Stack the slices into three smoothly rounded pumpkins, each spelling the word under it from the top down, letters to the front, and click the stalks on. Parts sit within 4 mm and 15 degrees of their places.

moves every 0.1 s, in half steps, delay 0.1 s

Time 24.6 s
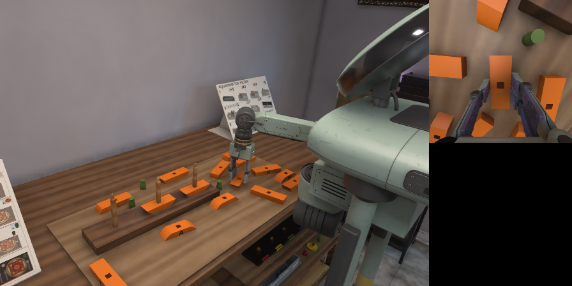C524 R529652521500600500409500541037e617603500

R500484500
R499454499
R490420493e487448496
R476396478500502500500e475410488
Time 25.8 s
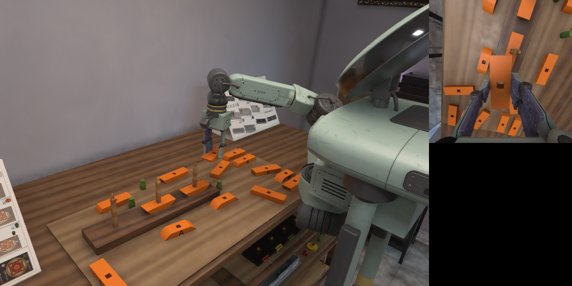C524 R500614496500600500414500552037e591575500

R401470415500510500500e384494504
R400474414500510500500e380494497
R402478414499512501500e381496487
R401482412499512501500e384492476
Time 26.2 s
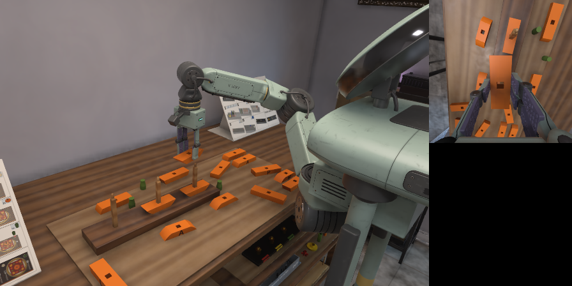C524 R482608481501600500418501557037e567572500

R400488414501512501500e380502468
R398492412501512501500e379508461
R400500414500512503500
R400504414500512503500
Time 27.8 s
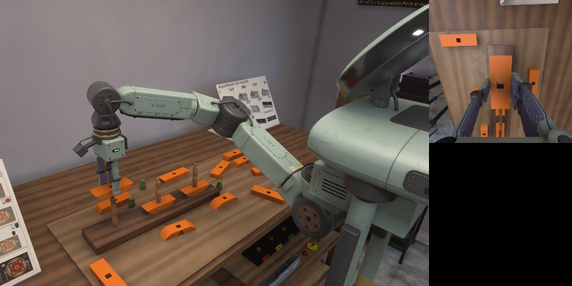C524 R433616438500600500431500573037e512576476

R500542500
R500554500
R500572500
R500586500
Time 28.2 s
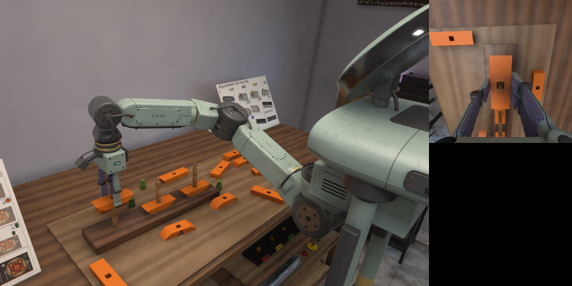C524 R433627439500600501431500573037e512579479

R500588500
R500572500499500501500
R500548500
R500526500
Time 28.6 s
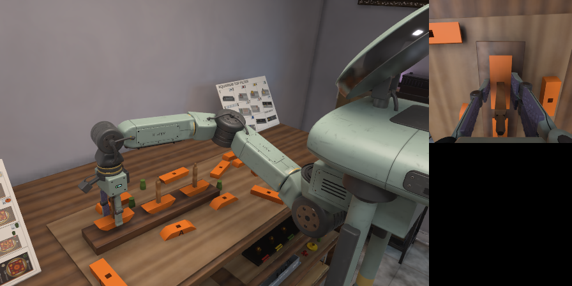C524 R433643439500600500431500573037e512587482

hold
hold
hold
R500500500500500500521
hold
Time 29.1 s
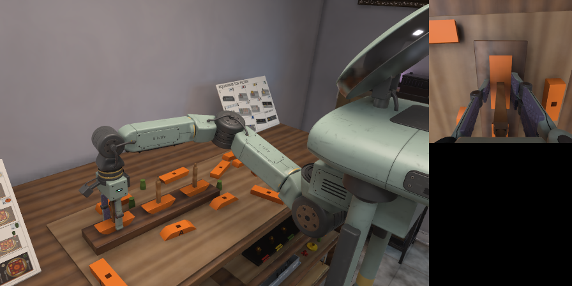C524 R433645439500600500431500573037e512588483

hold
hold
hold
hold
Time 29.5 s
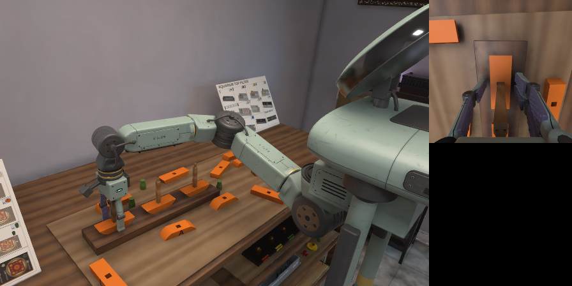C524 R433645439500600500431500573058e512588483

R500482500
R500450500
R500412500
R500382500
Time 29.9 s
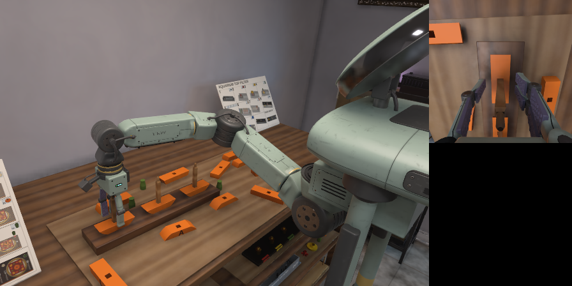C524 R433638439500600500431500573058e512587482

R500394475500478500500
R500432431501440499500
R499478392501406499500
R498508371500388500500
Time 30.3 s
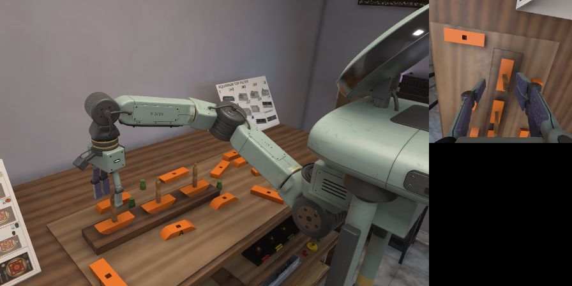C524 R433620430500600500414500552058e511579476

R498532371500384500500
R498544368500382500500
R499558376500386500500
R500572385500396500500
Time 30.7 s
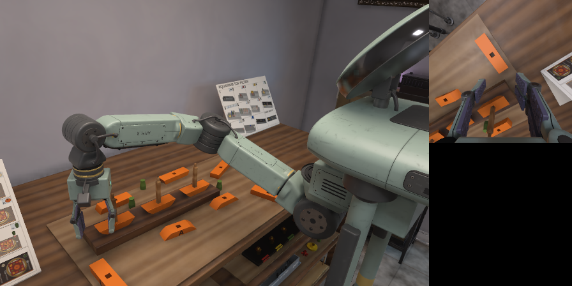C524 R432627403500600500404500473058e499584464

R500580408500418500500
R499578442499448501500
R499554476499476501500
R500526494
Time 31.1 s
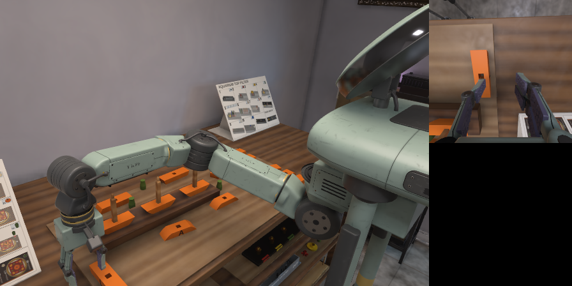C524 R432642387500600500429500429058e491593455

R500506500
hold
hold
hold
R521502522
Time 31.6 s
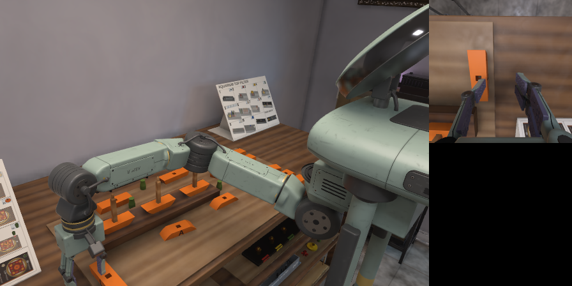C524 R432644387500600500430500428058e491595455

R540508542
R544520549
R536532537
R521542522
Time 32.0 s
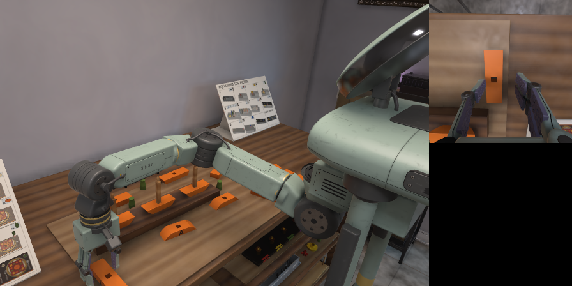C524 R439647394499600500430499428058e495595464

R508542509
R500528500
hold
hold
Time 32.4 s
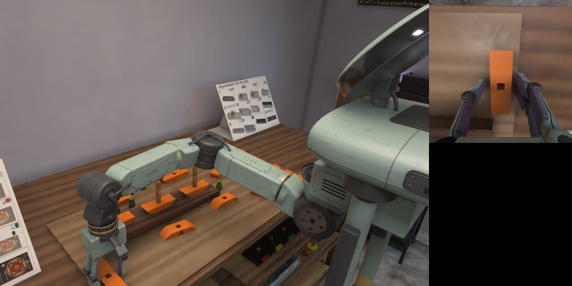C524 R441654396500600500430500428058e496599468

hold
R500500500500500500470
hold
hold
hold
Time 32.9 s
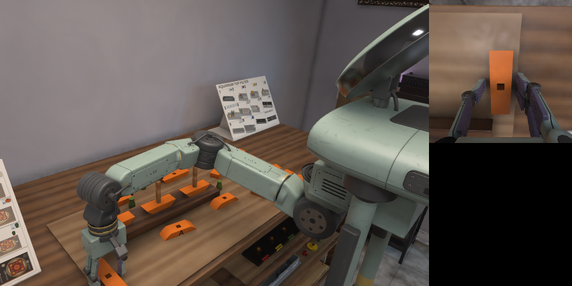C524 R441654396500600500430500428055e496599468

hold
hold
hold
hold
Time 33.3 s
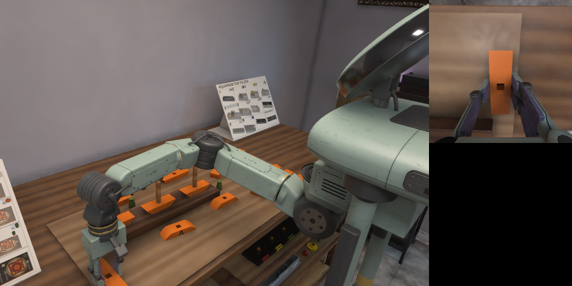C524 R441654396500600500430500428038e496599468

hold
hold
R500482500
R500454500
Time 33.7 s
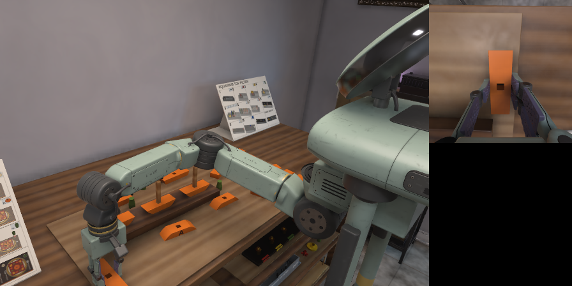C524 R441654396500600500430500428037e496599468

R508426517500508500500
R523410547500524500500
R537406578499538499500
R547420594499546499500
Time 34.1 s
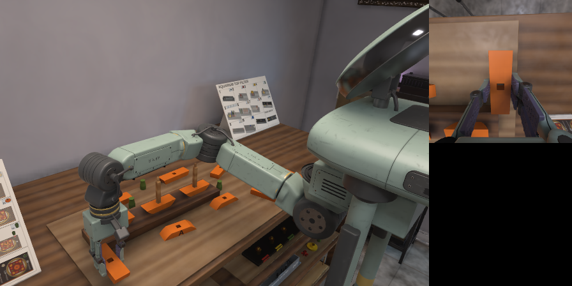C524 R442643398499600500427500431037e500592470

R549432605500550497500
R552442608501552499500
R553446613501554499500
R556450615501556499500
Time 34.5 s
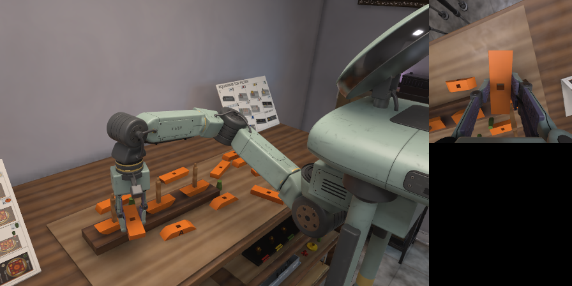C524 R452627418499600499409499458037e515584484

R555456614500556497500
R556462615500558497500
R555466617500558497500
R556468618500558500500
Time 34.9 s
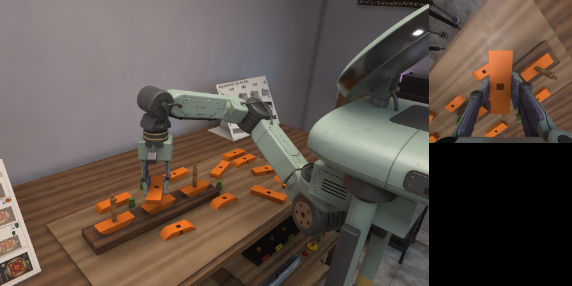C524 R463617441499600500400499497037e535579496

R556472621501558499500
R558478620501558499500
R558490620501560499500
R559502621500560500500
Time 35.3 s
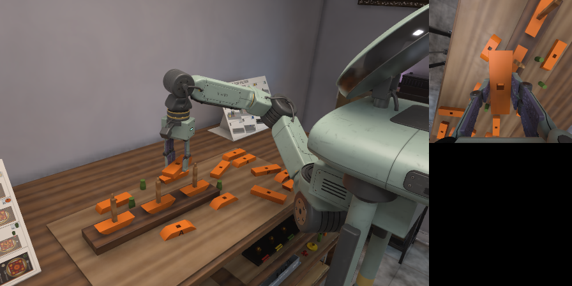C524 R477610468500600500409500542037e556577502

R551518604500550500500
R534534570501534499500
R515536536501518499500
R504520513
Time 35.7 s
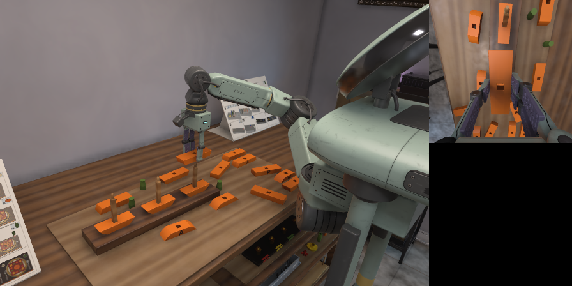C524 R487613488500600499429500571037e572579504

hold
R501500499
hold
R500510500
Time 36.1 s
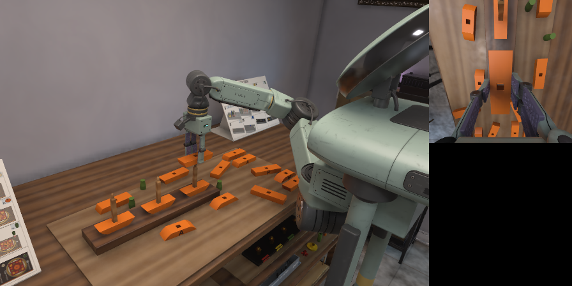C524 R488616490500600500431500573037e573580505

R499524501
R500540500
R500548500
R500560500
